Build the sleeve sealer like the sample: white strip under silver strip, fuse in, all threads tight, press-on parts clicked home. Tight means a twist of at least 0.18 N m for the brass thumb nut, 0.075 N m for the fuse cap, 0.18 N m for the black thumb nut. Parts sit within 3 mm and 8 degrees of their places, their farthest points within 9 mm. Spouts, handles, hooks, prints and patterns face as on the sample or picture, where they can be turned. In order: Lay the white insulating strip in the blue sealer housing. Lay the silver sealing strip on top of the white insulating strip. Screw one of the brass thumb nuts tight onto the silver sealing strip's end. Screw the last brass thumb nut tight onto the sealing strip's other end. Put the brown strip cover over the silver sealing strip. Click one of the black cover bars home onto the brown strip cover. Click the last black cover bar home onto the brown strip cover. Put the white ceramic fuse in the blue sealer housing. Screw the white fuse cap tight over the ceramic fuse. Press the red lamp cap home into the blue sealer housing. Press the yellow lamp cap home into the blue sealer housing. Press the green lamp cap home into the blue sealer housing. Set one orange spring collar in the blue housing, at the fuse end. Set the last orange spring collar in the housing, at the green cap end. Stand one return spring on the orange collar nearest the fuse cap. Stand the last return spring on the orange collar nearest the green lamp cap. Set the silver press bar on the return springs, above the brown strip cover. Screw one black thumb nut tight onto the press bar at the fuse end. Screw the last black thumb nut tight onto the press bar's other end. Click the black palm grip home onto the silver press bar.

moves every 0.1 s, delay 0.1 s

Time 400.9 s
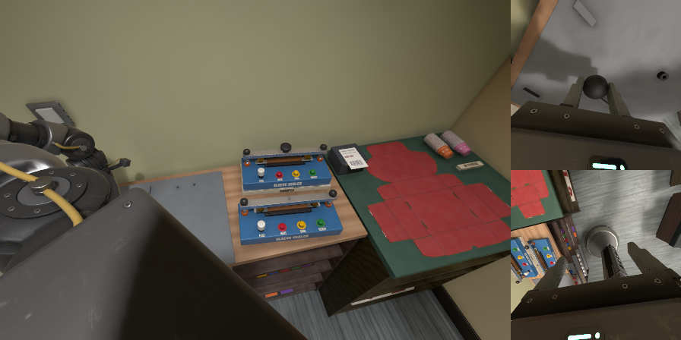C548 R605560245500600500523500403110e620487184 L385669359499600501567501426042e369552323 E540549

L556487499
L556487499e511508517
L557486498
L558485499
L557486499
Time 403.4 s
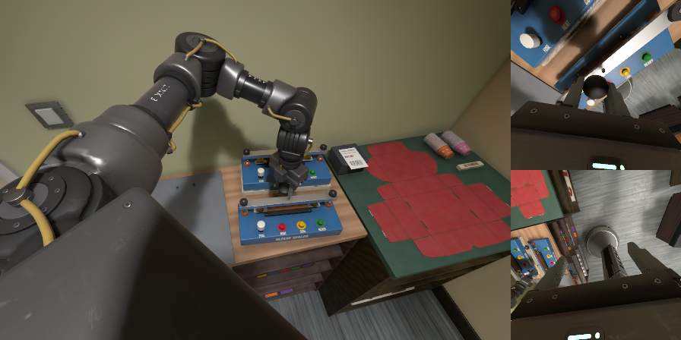C549 R605561245500600500523500403110e620487184 L525647356500600500567500426042e473553368 E540549

L501514500
hold
hold
hold
L500500500
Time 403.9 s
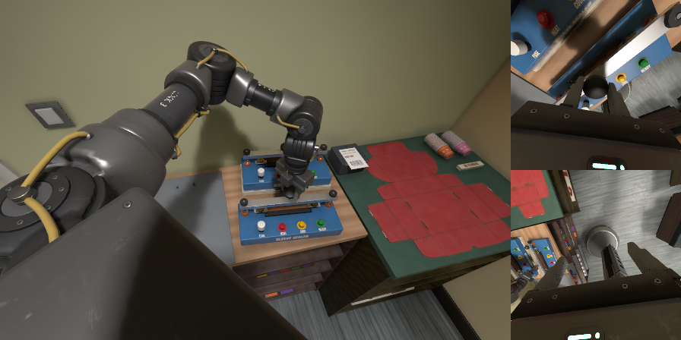C549 R605560245500600500523500403110e620487183 L527651356500600500567500426042e474556367 E540549

L500501500
L500503501
L500505501
L500506501
L501506500
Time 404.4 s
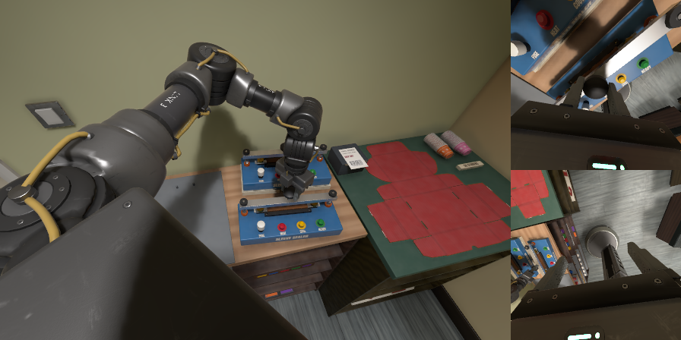C549 R605560245500600500523500403110e620487184 L527653356500600500567500426042e474557367 E540549

L501505500
L500500500
hold
L501500500
hold
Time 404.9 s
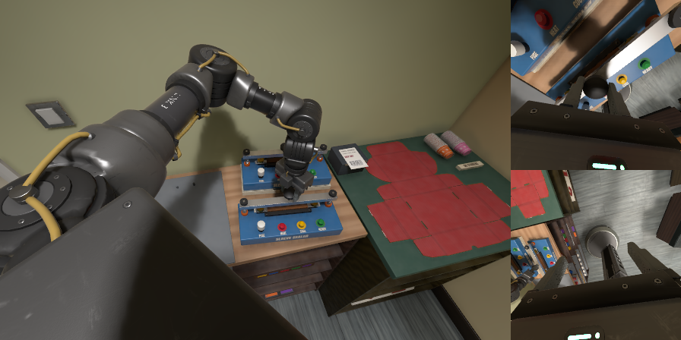C549 R605561245500600500523500403110e620487184 L527653357500600500567500426042e474557367 E540549

hold
hold
L500501500
L500502500
L500503500
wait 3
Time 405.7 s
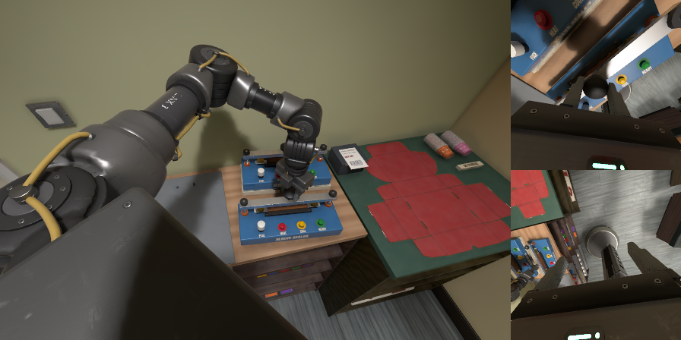C548 R605561245500600500523500403110e620487184 L527653357500600500567500426042e474557368 E540549

L500502500
L499499500
L499500500
L499502500
L500504500
L500506500
L500508500
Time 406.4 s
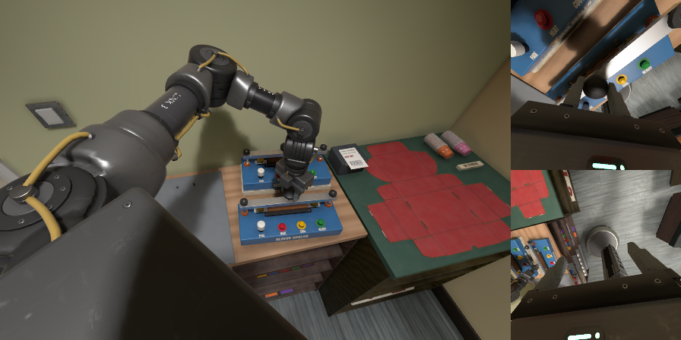C548 R605560245500600500523500403110e620487184 L527653357500600501567500426042e474558368 E540549

L500500500
hold
hold
hold
hold
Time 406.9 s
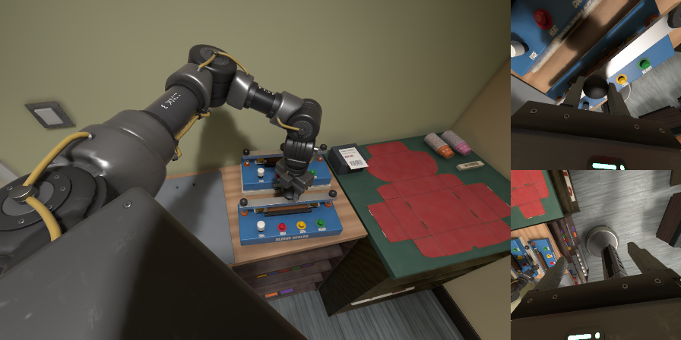C549 R605560245500600500523500403110e620487183 L527653356500600500567500426042e474557367 E540549

hold
hold
L501501501
hold
L500501501
L499501501
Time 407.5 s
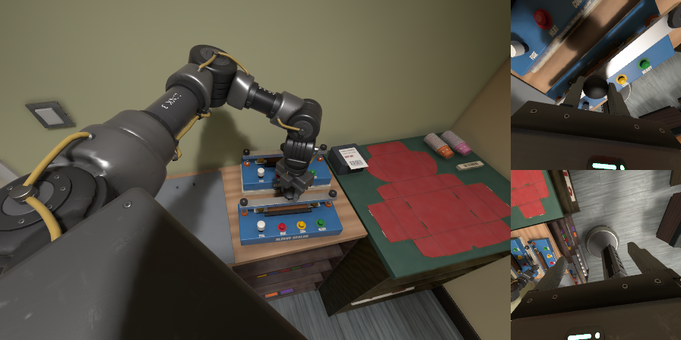C548 R605560245500600500523500403110e620487184 L527653357500600500567500426042e474558368 E540549

L498501501
L498502500
L498502499
L499502499
L500501499
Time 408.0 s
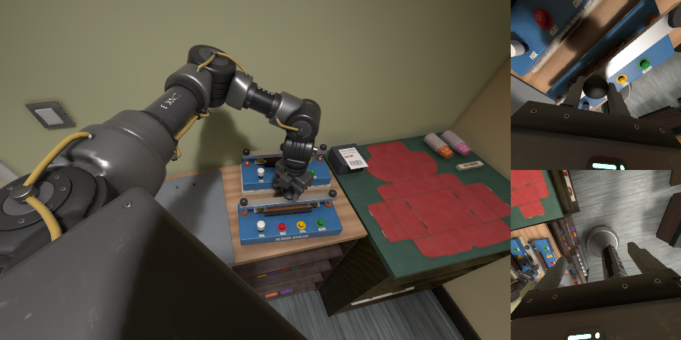C549 R605560245500600500523500403110e620487184 L527654356501600500567500426042e473558368 E540549

L501501499
L501501500
L502500501
L501500502
hold
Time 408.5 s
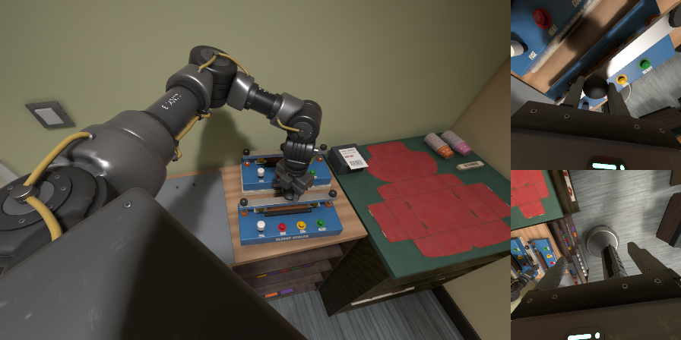C549 R605560245500600500523500403110e620487184 L527654356500600500567500426042e474558367 E540549

L500500501
L499501501
L499502501
L499503501
L500504501
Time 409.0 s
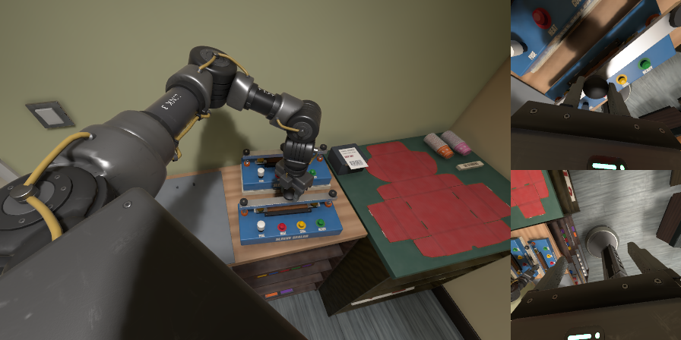C549 R605560245500600500523500403110e620487184 L527654356500600500567500426042e474558367 E540549

L500504501
L500504501
L500503501
hold
hold
L500504501
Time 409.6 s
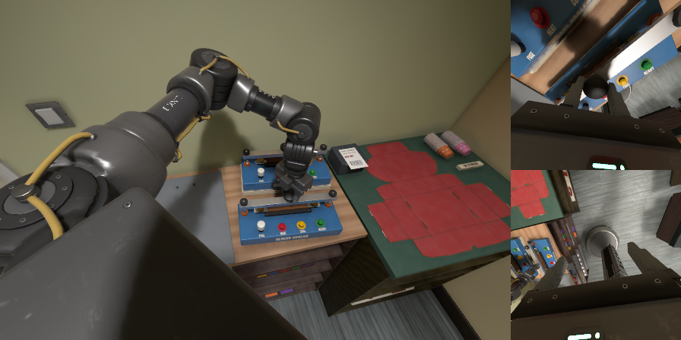C548 R605560245500600500523500403110e620487184 L527656356500600500567500426042e474559368 E540549

L500506501
L500508501
L499510501
L499512501
L499514501
L500516501
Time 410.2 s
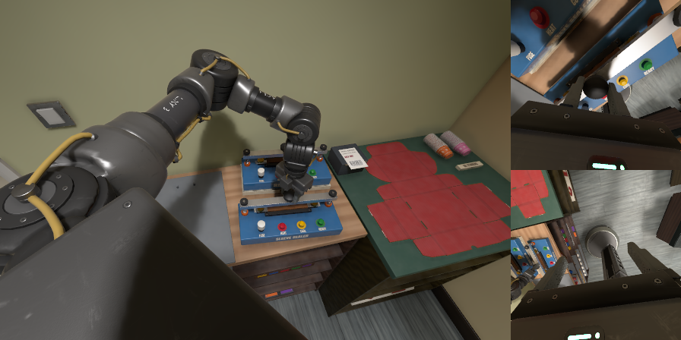C548 R605561245500600500523500403110e620487185 L527656357500600501567500426042e475560368 E540549

L499518501
hold
hold
L499510501
L499502501499500500510
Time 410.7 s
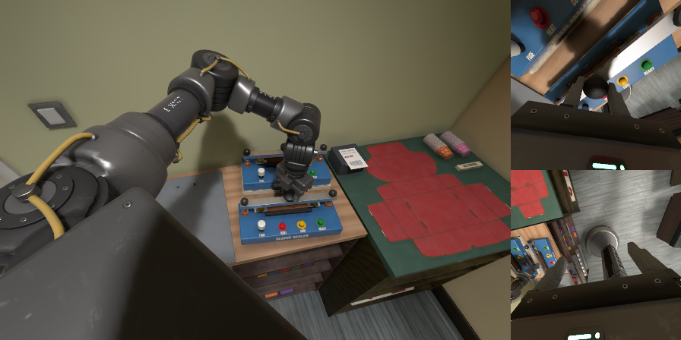C548 R605561245500600500523500403110e621487185 L528656357500600501567500426042e475560369 E540549

L499501501499500500509
hold
L500500500500500500500
L500496499
L500484499
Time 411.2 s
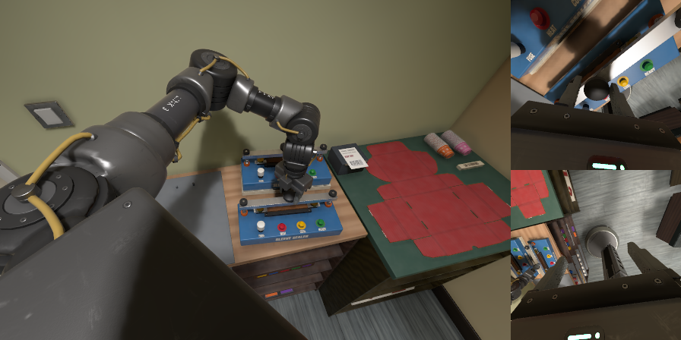C549 R605560245500600500523500403110e620487183 L527656356500600500567500426051e474559367 E540549

L499471497500500500529
L495462487e495469502
L490461475e496464501
L484463465e499460498
L482467460e500463497
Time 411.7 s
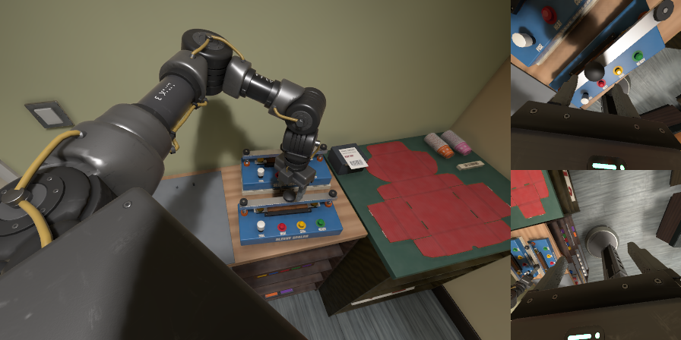C549 R605560245500600500523500403110e620487183 L524639348501600501567500426080e472545367 E540549

L483471461e502470496
L485475466
L488481474
L491486481
L495492489
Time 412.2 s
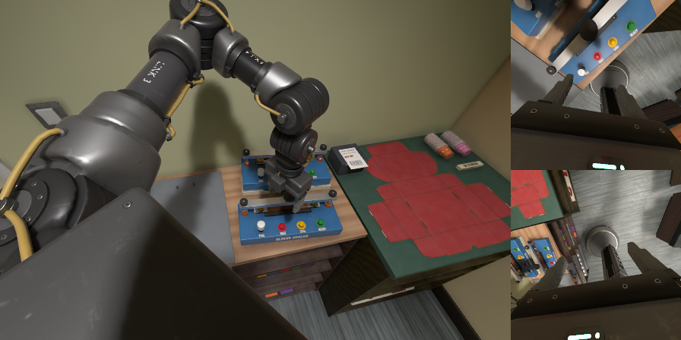C549 R605561245500600500523500403110e620487184 L517628334500600501567500426080e472534366 E540549

hold
hold
hold
hold
hold
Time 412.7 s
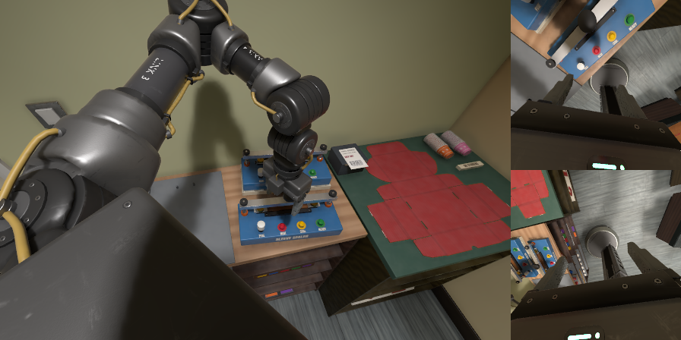C549 R605561245500600500523500403110e620487184 L516626332500600500567500426080e473533366 E540549

hold
hold
hold
hold
hold
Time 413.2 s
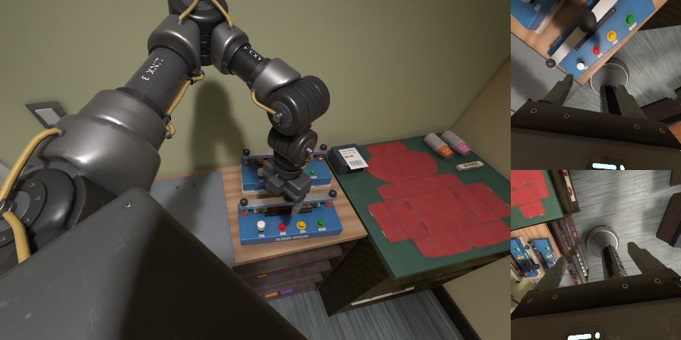C549 R605561245500600500523500403110e620487184 L516626332500600500567500426080e473534366 E540549

done
